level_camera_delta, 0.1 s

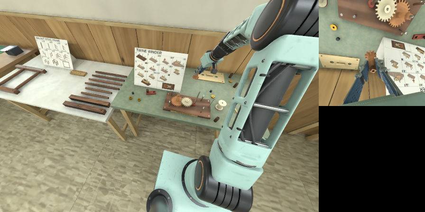R 275 480 627, -13 89 43, -96 0 -29, 23. Base. Camera 691, 0 82 57, 100 0 0

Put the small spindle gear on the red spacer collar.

R498479452499489500477 B500500500
